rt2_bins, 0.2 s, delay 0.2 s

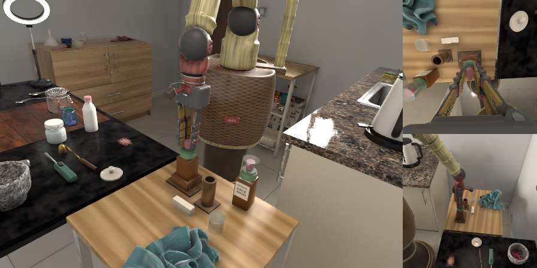R 526 -137 163, 0 -1 -100, -59 -81 1, 23. Base. Camera 1221 -60 553, -89 -5 -46, -10 99 8

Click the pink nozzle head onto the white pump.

0 129 128 135 128 128 128 229 128 128 128
